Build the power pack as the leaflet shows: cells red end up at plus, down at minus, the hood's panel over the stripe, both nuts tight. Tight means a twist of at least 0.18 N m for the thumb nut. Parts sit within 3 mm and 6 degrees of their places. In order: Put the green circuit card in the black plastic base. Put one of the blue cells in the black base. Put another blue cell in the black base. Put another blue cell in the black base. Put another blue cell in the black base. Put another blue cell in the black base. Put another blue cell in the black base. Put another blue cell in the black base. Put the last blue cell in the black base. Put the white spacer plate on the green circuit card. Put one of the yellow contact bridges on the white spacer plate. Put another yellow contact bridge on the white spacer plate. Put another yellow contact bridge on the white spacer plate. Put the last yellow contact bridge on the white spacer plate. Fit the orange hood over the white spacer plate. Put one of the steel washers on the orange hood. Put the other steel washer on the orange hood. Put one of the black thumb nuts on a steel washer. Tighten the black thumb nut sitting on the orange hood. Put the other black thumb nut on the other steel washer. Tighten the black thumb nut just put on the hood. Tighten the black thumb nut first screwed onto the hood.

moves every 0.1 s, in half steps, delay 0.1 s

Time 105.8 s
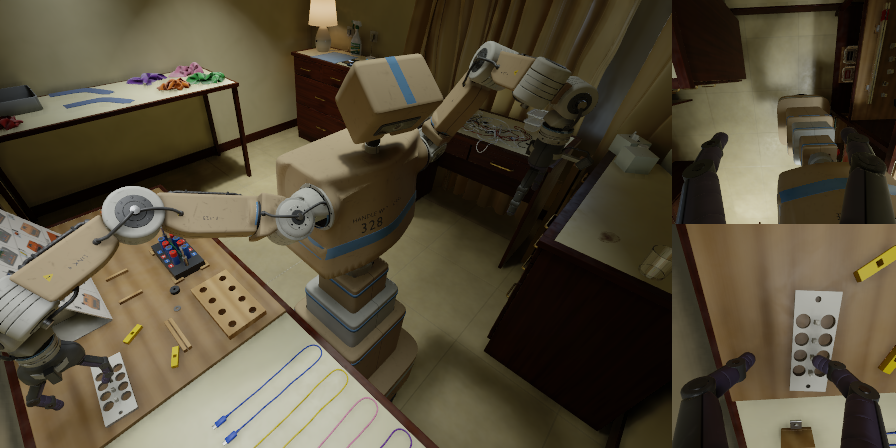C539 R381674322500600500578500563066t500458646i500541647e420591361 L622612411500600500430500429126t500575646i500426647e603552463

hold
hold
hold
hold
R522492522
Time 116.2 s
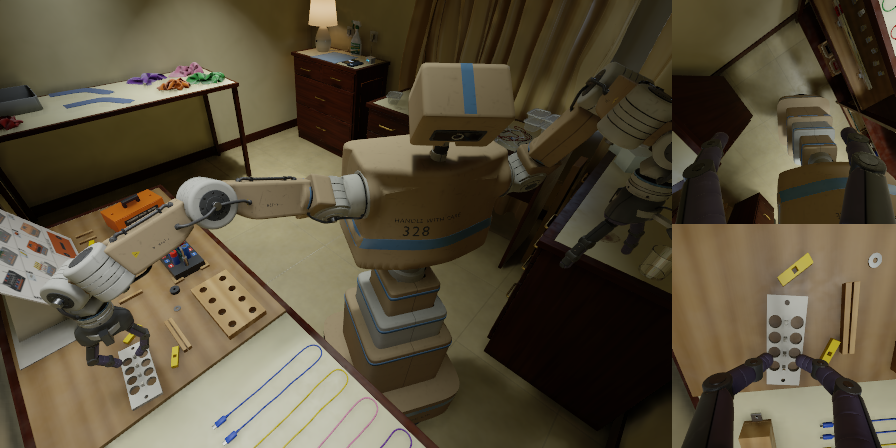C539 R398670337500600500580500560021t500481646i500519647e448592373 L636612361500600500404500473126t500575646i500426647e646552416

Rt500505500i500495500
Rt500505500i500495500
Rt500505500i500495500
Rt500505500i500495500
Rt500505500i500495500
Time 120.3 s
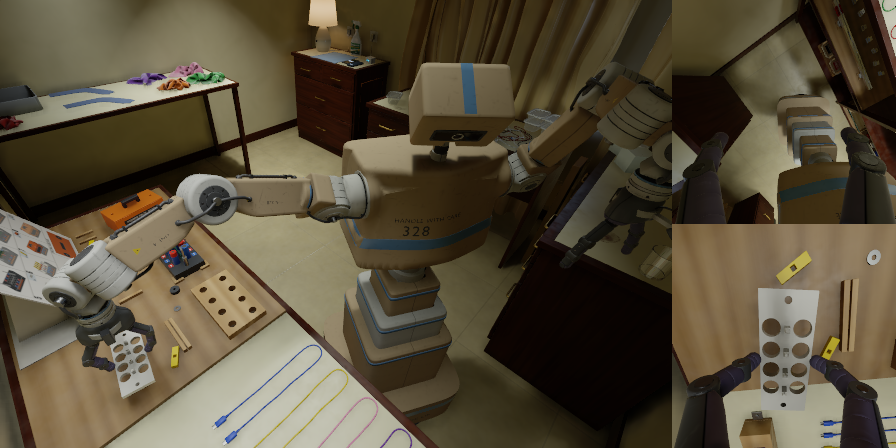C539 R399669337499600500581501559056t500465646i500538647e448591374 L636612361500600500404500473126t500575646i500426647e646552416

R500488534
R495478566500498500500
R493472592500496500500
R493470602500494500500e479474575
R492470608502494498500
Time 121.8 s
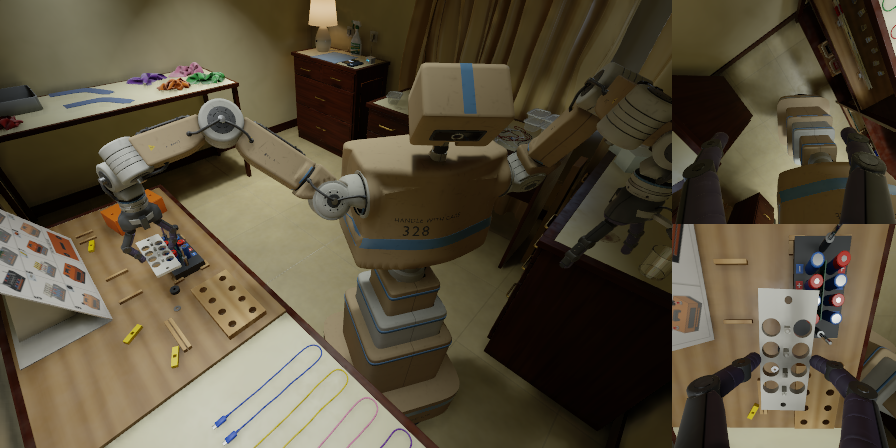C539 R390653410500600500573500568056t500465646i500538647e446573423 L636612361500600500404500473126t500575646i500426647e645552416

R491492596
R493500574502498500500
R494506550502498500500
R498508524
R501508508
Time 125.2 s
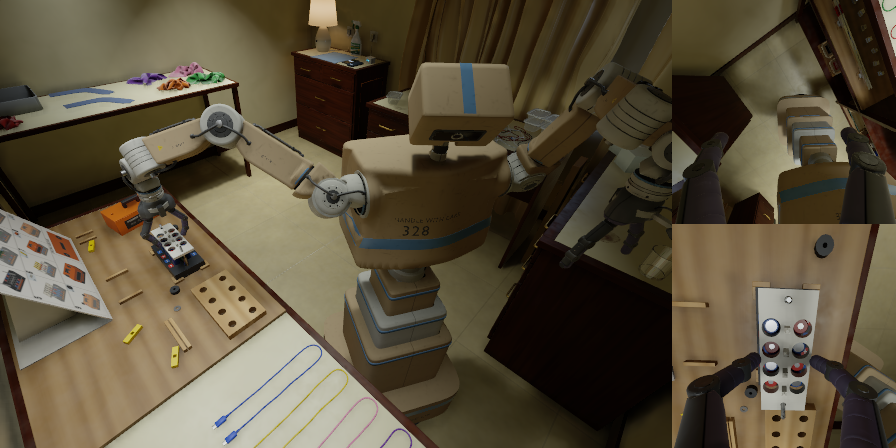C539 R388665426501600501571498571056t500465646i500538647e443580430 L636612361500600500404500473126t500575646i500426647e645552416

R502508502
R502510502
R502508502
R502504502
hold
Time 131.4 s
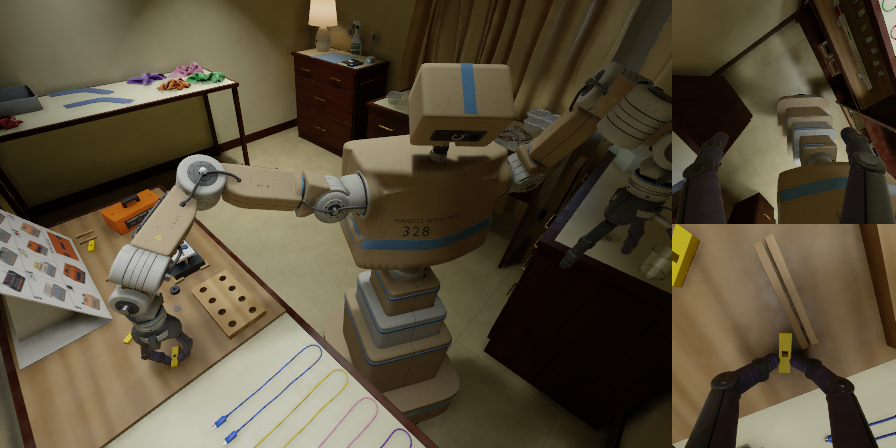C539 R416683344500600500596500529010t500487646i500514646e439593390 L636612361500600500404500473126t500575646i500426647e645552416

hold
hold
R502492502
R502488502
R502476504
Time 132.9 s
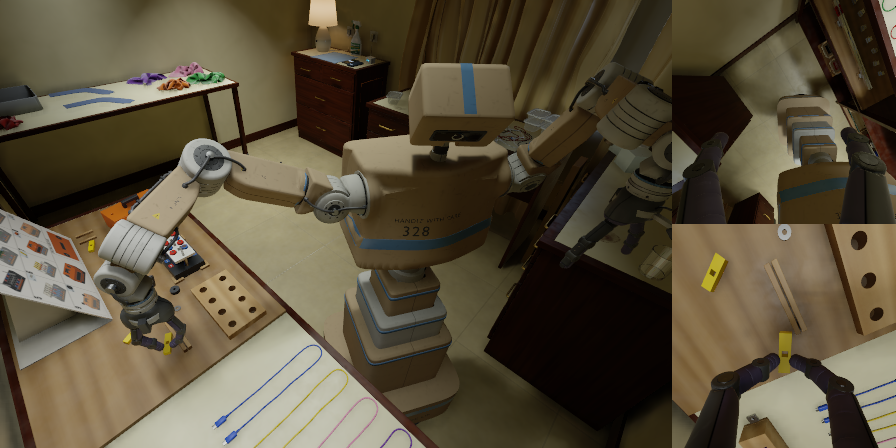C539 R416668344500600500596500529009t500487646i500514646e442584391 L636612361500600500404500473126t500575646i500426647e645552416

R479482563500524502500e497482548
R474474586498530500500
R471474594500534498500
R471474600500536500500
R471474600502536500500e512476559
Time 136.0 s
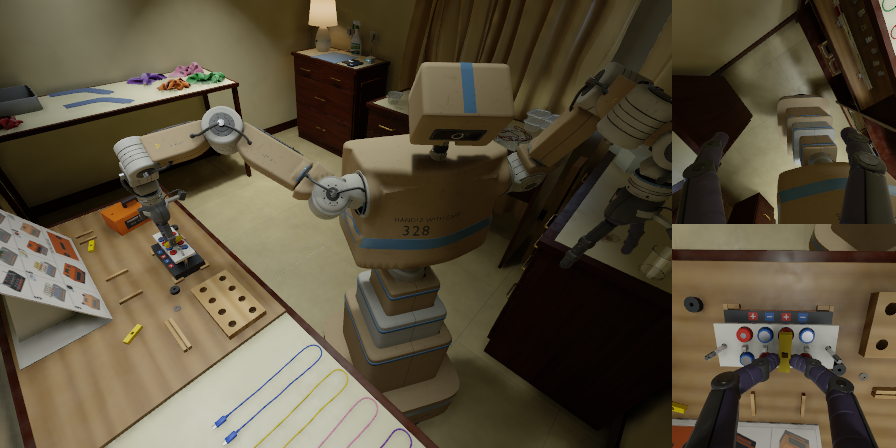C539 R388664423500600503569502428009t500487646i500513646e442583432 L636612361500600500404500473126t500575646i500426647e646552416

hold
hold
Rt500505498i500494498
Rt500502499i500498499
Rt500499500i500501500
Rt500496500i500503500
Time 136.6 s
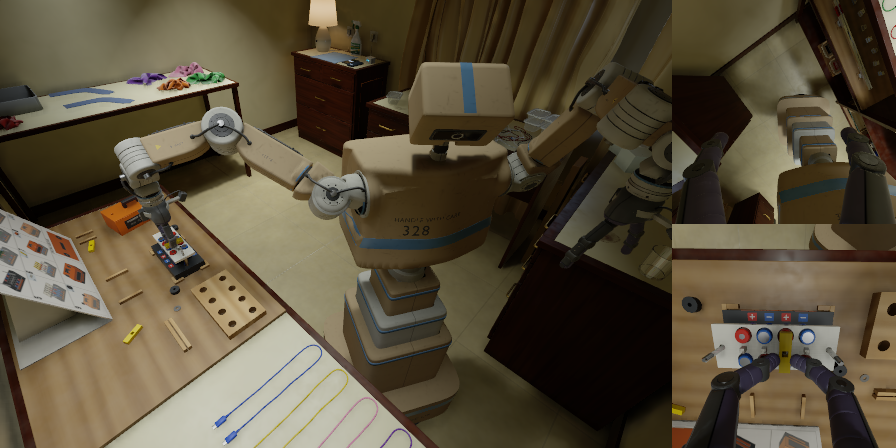C539 R388665423500600503569502428011t500487646i500515647e442584432 L636612361500600500404500473126t500575646i500426647e645552416

Rt500494500i500505500
Rt500494500i500505500
Ri500503500
Ri500501500
R502494502
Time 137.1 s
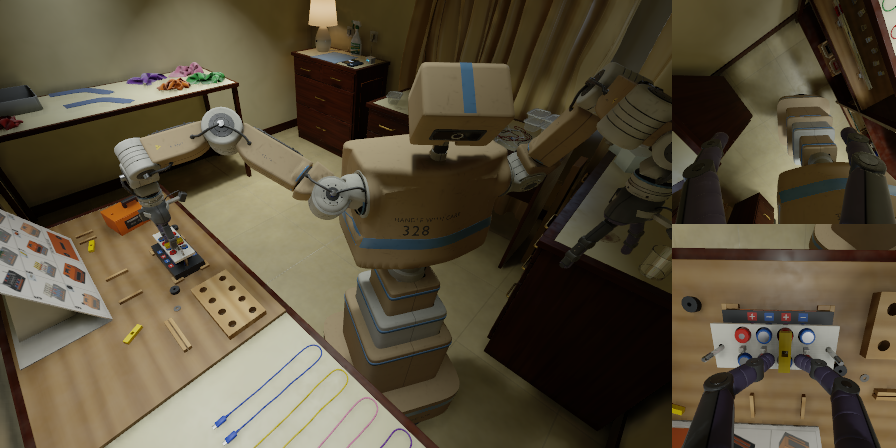C539 R388665423500600503569502428022t500481646i500519647e442584432 L636612361500600500404500473126t500575646i500426647e646552416

R502486502
R502478502
R502468502
R502462502
R502474502
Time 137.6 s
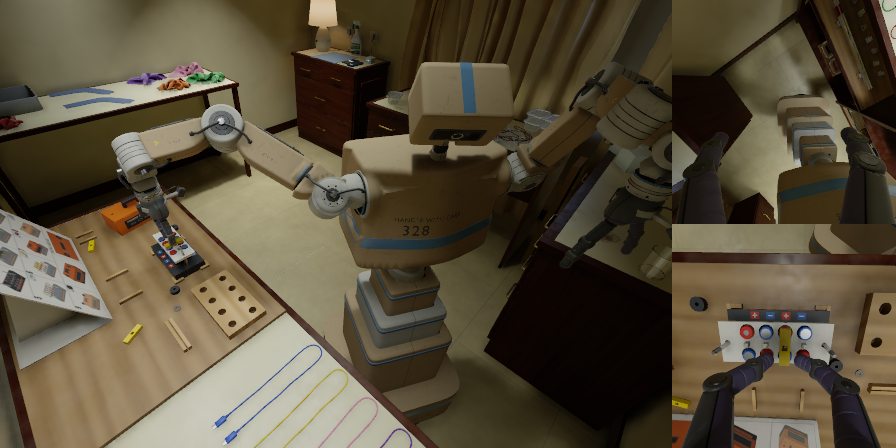C539 R388658423500600503569502428023t500480646i500519647e443581430 L636612361500600500404500473126t500575646i500426647e646552416

R502488502
hold
hold
R502486478500514500500t500494500i500506500
R500474450498528500500t500482500i500517500e497486458
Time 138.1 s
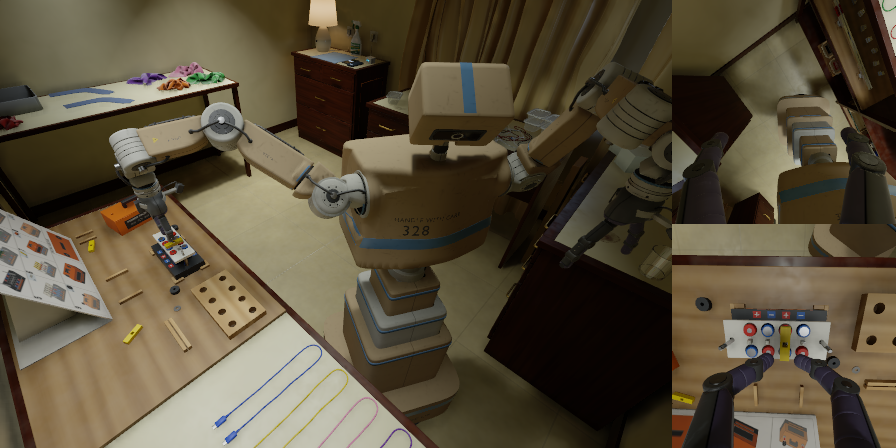C539 R388656419500600502564502423028t500477646i500522647e443580428 L636612362500600500404500473126t500575646i500426647e645552416

R497480428498536500500i500517500e494490445
R496496421498536500500e490502445
R494510417498538500500
R494518417498538500500t500499500
R494522419498538502500e486522449
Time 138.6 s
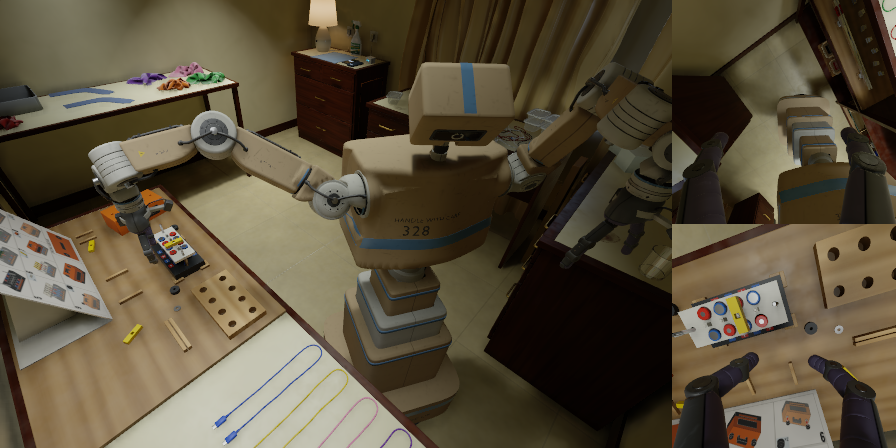C539 R387657400501600502538501407058t500462646i500537647e440581414 L636612361500600500404500473126t500575646i500426647e645552416

R496526421498538502500
R496528421498538502500
R494528421498538502500
R494528421498538502500
R496530419496538502500
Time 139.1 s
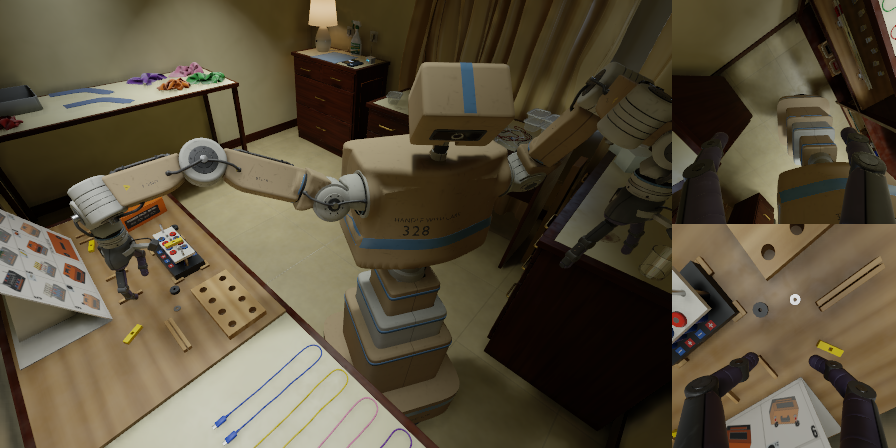C539 R385665378500600501503501400058t500462646i500537647e438590397 L636612361500600500404500473126t500575646i500426647e646552416

R496534421496538502500
R495534429498536502500
R496534450498528502500
R498530468498520502500
R499518484
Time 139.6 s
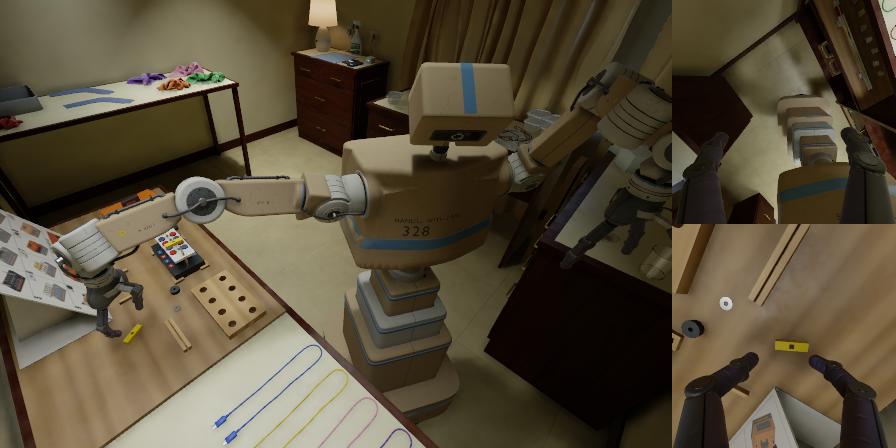C539 R384676361500600501473501404058t500462646i500537647e439600383 L636612361500600500404500473126t500575646i500426647e646552416

hold
R502496500
R504496502498500500500
R504496502
hold
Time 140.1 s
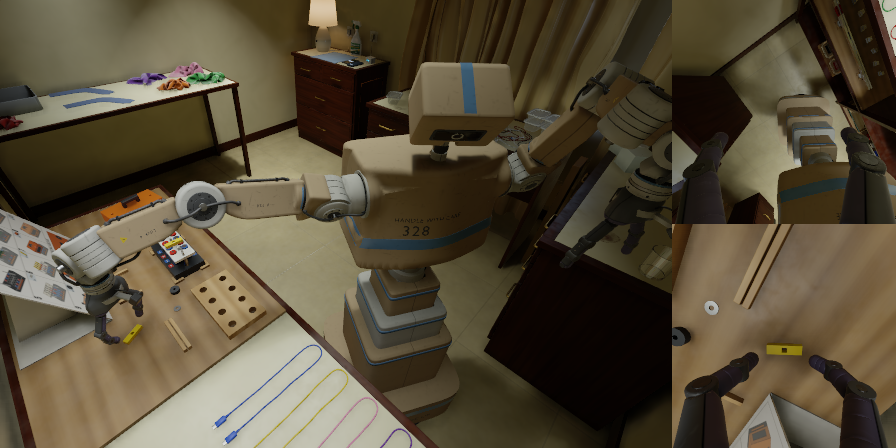C539 R384676360500600500473500404058t500462646i500537647e439600383 L636612361500600500404500473126t500575646i500426647e646552416

R502498502
R504508502
R506518504
R506522504
R504522504
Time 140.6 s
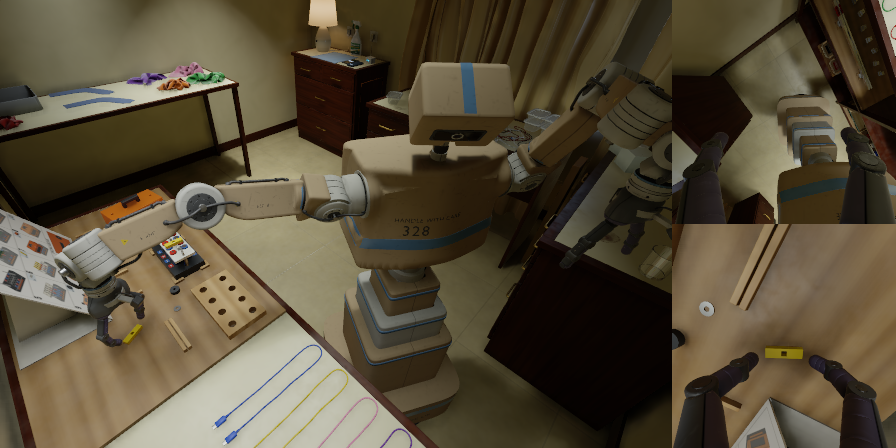C539 R384680360500600500473500404058t500462646i500537647e439602384 L636612361500600500404500473126t500575646i500426647e646552416

R504516504
R504510504
hold
hold
R502496502
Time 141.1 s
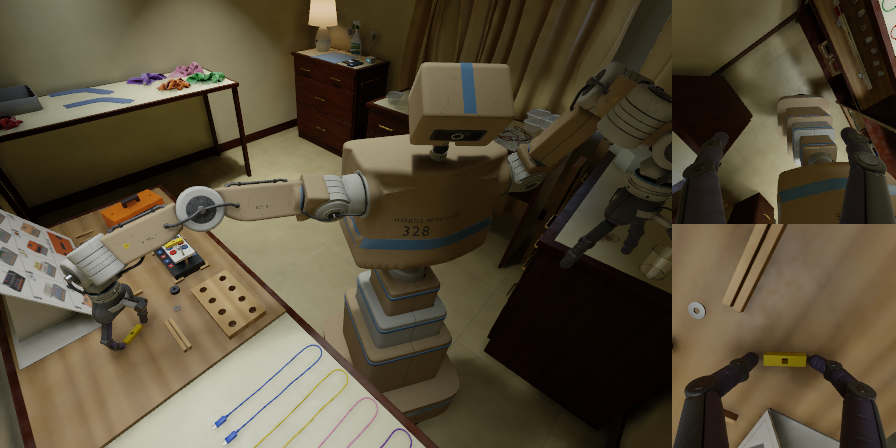C539 R384683361500600500473500404058t500462646i500537647e438604384 L636612361500600500404500473126t500575646i500426647e646552416

hold
hold
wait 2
R504496504
R506496504
hold
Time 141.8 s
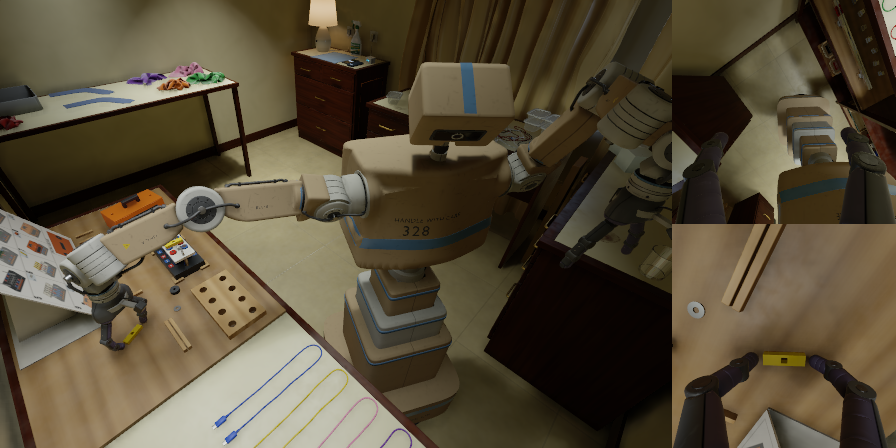C539 R384683360500600500473500404058t500462646i500537647e438604384 L636612361500600500404500473126t500575646i500426647e646552416

R504496504
hold
R504496504
Rt500505500i500495500
hold
Rt500505500i500495500
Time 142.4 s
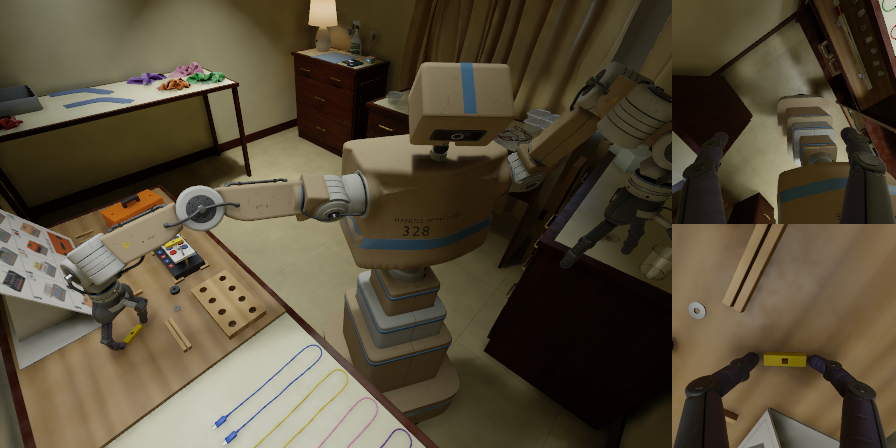C539 R384683361500600500473500404052t500466646i500534647e438603384 L636612361500600500404500473126t500575646i500426647e646552416

Rt500505500i500495500
Rt500505500i500495500
Rt500501500i500498500
Rt500504499i500493498
Rt500505498i500490497
Ri500491498
Rt500507499i500491499
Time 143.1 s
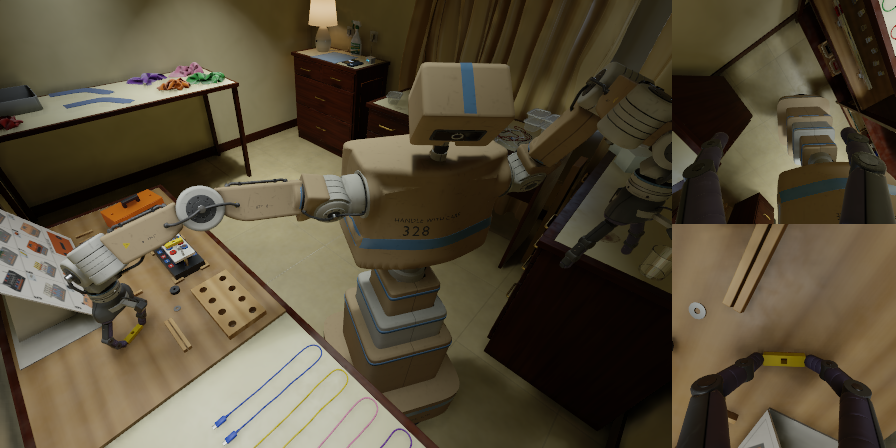C539 R384683361500600500473500404046t500468646i500530646e438603384 L636612361500600500404500473126t500575646i500426647e646552416

Rt500507499i500492499
hold
R504494504
R504490504
R504482504
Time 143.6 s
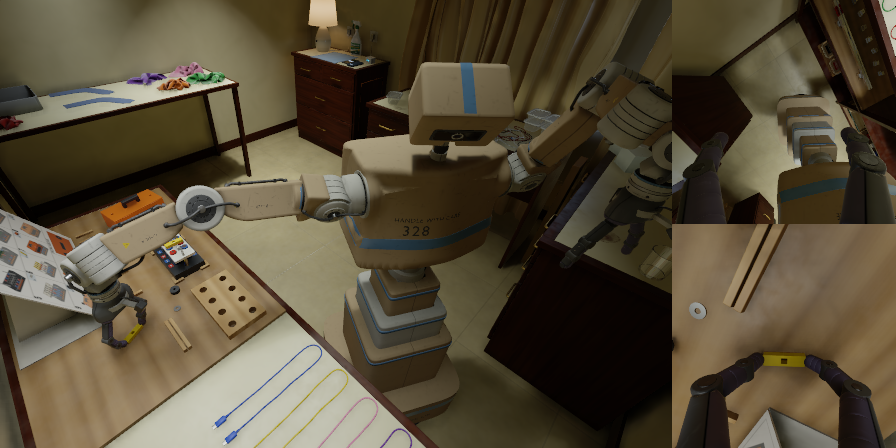C539 R384682361500600500473500404046t500469646i500531647e438603384 L636612361500600500404500473126t500575646i500426647e646552416

R504470504
R502454502
R502440502
R504442504
R506458504
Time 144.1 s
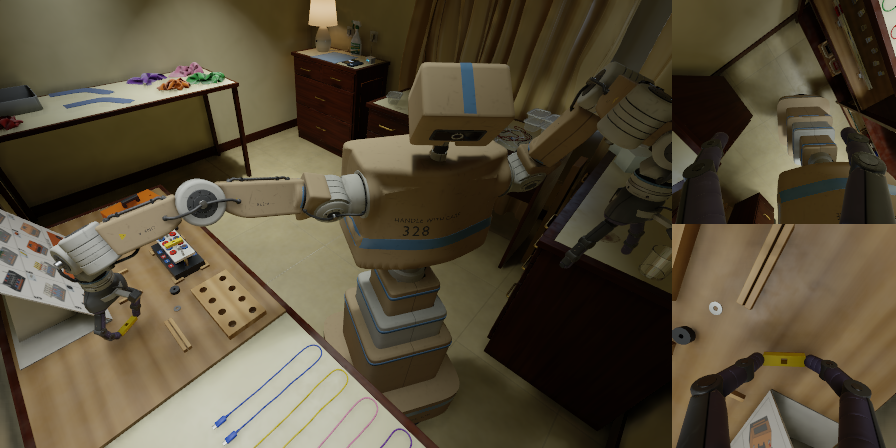C539 R384670361500600500473500404046t500469646i500531647e440598383 L636612361500600500404500473126t500575646i500426647e646552416

R504474504
hold
hold
hold
R503488536500508500500
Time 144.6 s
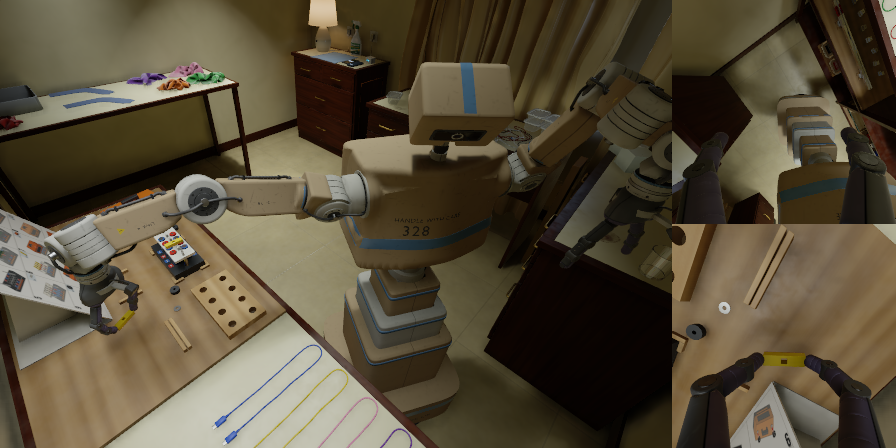C539 R384668361500600500473500404046t500469646i500531647e441596383 L636612361500600500404500473126t500575646i500426647e646552416

R505478571500516500500e489478547
R507472593500520500500e487466575
R506468605500522500500e491458592
R508470611502522500500e497460590
R508470613502524498500e508458583
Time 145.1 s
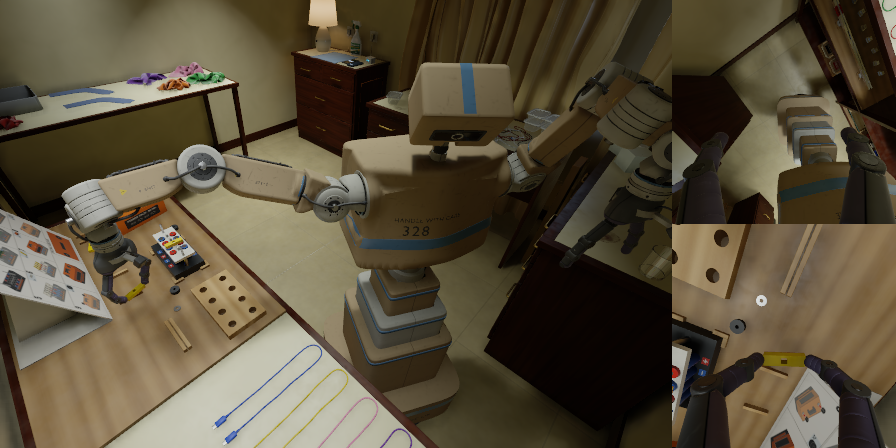C539 R385662384499600499457499410045t500469646i500531647e438587403 L636612362500600500404500473126t500575646i500426647e646552416

R508470613502524498500e515462573
R508470615502526498500e515472563
R506472615500526500500
R504478613500524500500
R504490611502522500500
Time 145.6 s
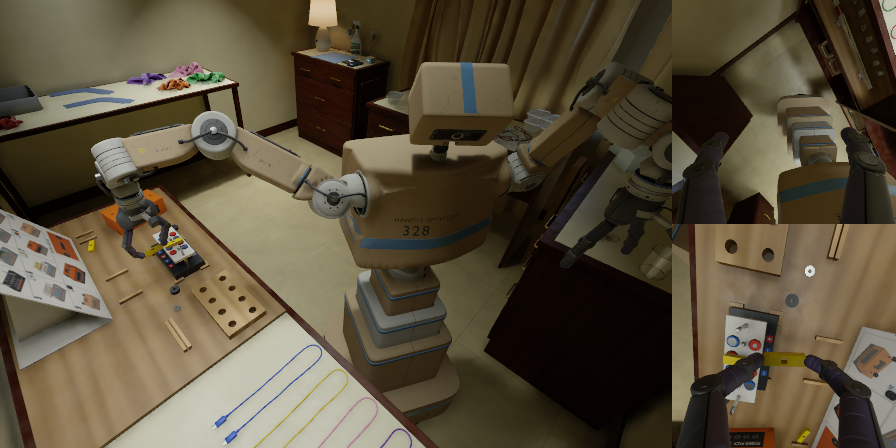C539 R385656413500600499437499422045t500469646i500531647e442580422 L636612361500600500404500473126t500575646i500426647e646552416

R505506601502522498500
R505522571502516500500
R503532538
R503522514502502500500
R502508504
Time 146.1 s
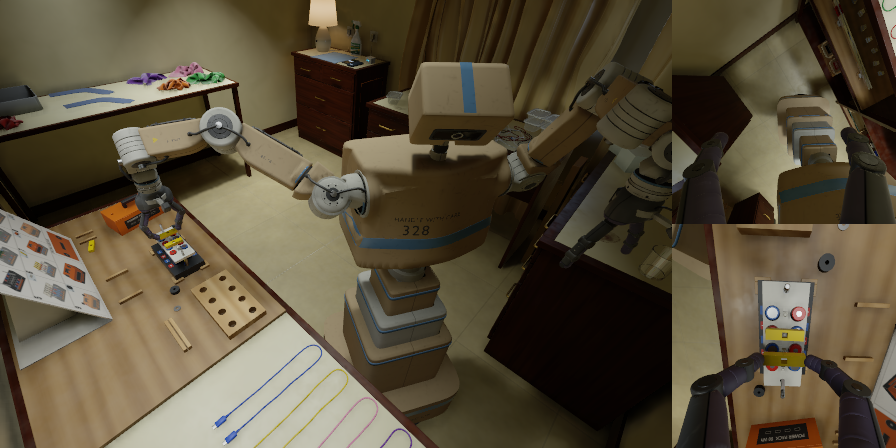C539 R386661429500600500429500430045t500469646i500531647e442584431 L636612361500600500404500473126t500575646i500426647e646552416

R502500502500500500500
hold
hold
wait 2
R500498500
hold
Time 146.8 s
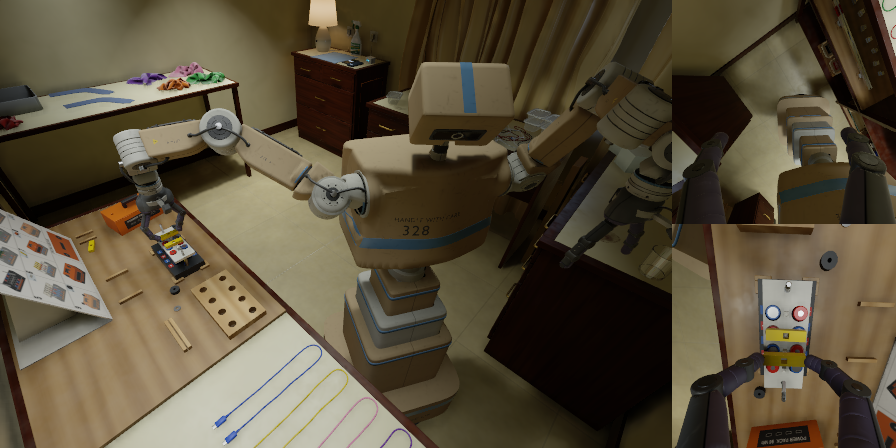C539 R386661429500600500429500430045t500469646i500531647e442584431 L636612361500600500404500473126t500575646i500426647e646552416

hold
hold
R502502502500502498500
R500506500502502494500
R500508500
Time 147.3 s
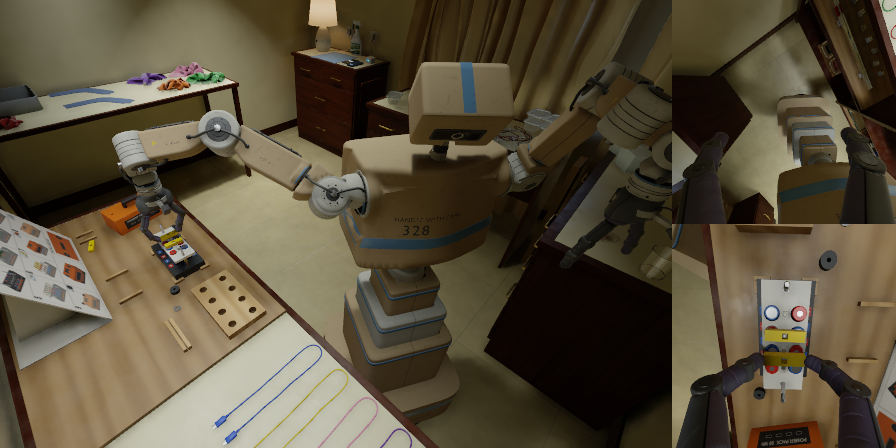C539 R386662429502600501428502430045t500469646i500531647e440585428 L636612362500600500404500473126t500575646i500426647e646552416

R502506500
R504506502
R504504502
R502504502
R500502502
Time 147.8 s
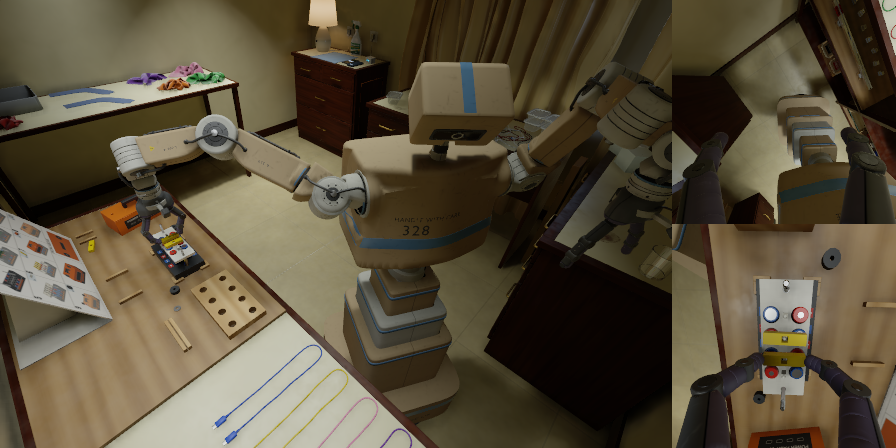C539 R386665429503600501428503430046t500469646i500531647e440586429 L636612361500600500404500473126t500575646i500426647e646552416

R502502502
hold
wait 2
Rt500505499i500493499
Rt500502500i500498500
R502496502t500499500i500501500
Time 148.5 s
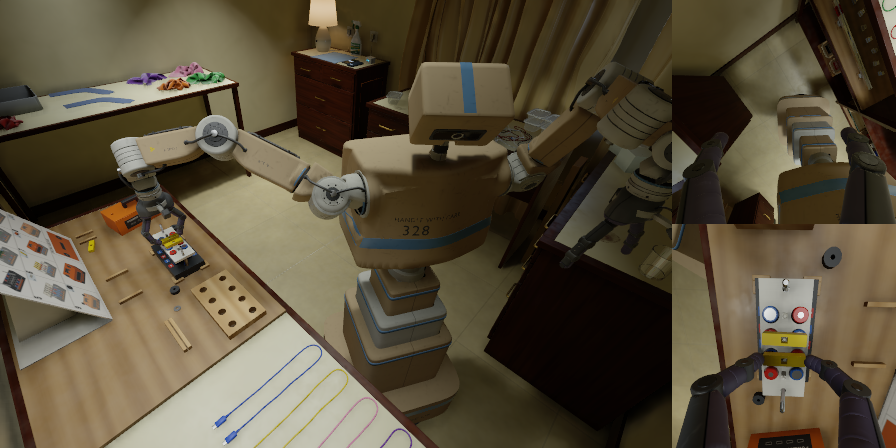C539 R386665429503600501428503430047t500468646i500532647e440587429 L636612361500600500404500473126t500575646i500426647e646552416

Rt500497500i500503500
Rt500495500i500505500
R502498502t500494500i500505500
Rt500496500
Ri500502500
R502494502
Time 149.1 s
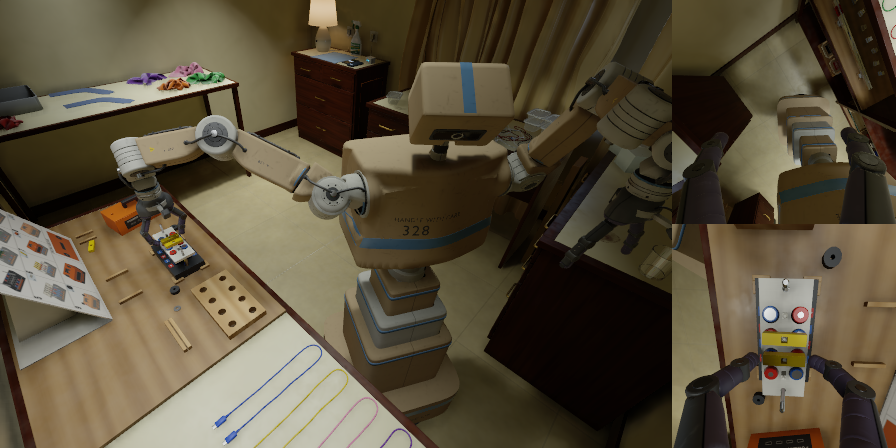C539 R385665429503600501428503430058t500462646i500537647e440587429 L636612361500600500404500473126t500575646i500426647e646552416

R502474502498500502500
R502454502498500504500
R504446502
R504448502500500504500
R502466502
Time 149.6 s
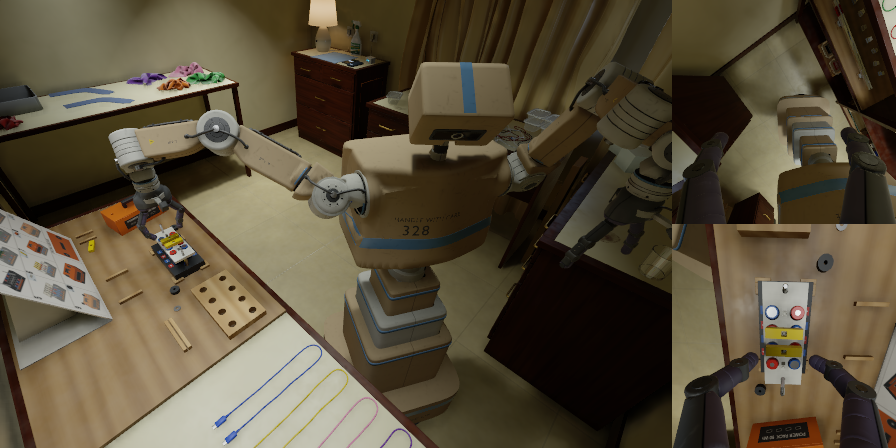C539 R386656428501600500428501430058t500462646i500537647e442581428 L636612361500600500404500473126t500575646i500426647e646552416

hold
hold
hold
hold
B498499501
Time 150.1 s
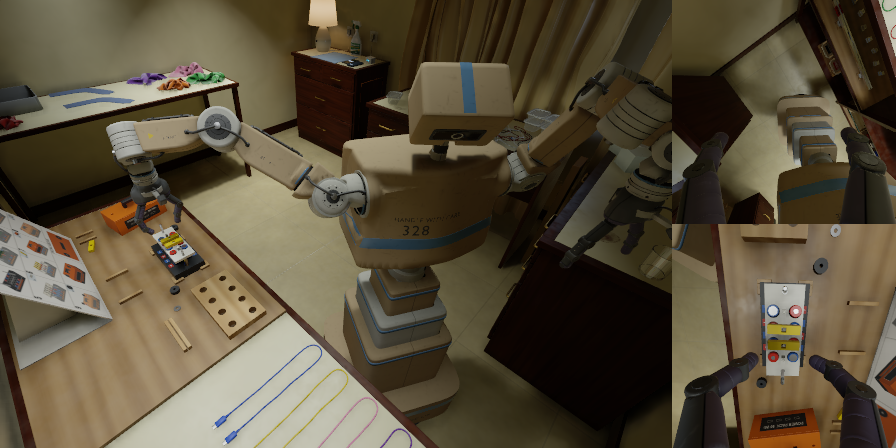C539 R385654429500600500429500430058t500462646i500537647e442581427 L636612361500600500404500473126t500575646i500426647e646552416

B493497502
B488495504
B483493506
B478491508
B473489510
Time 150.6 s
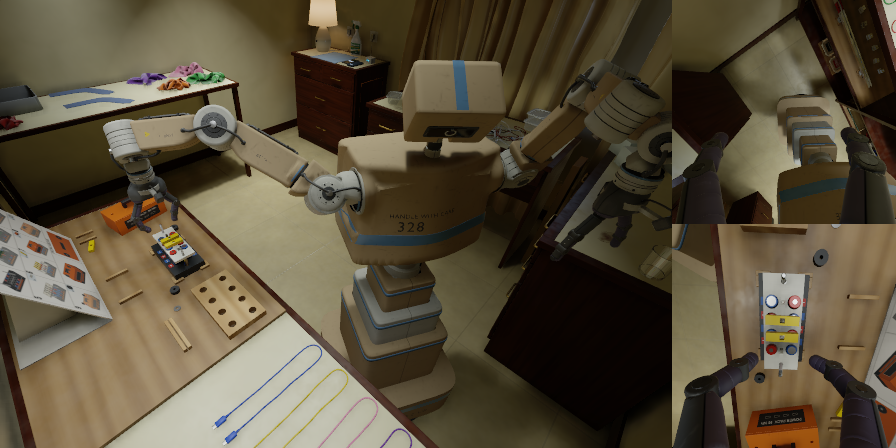C539 R380654432500600500430500429058t500462646i500537647e438581431 L632612370500600500404500471126t500575646i500426647e641552424

B468487512
B463485514
B460484515
B455481517
B452480518
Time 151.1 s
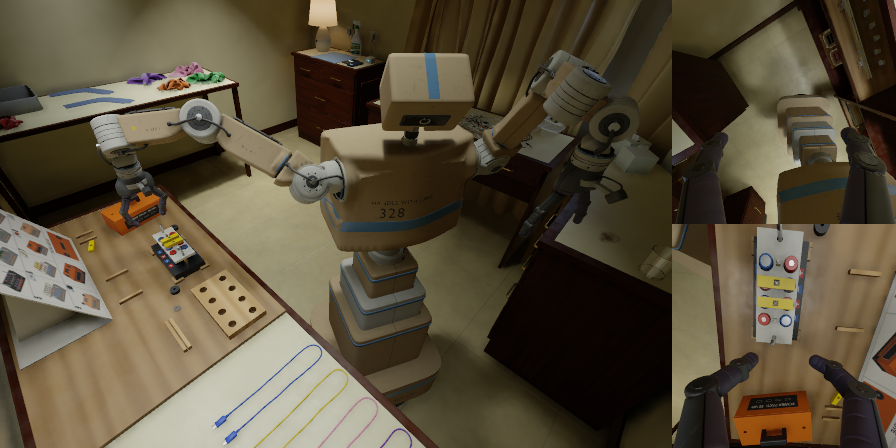C539 R368654438500600500434500425058t500462646i500537647e425581441 L623612389500600500406500467126t500575646i500426647e629552444

B447478520
B444476521
B441475522
B439474522
B437473523
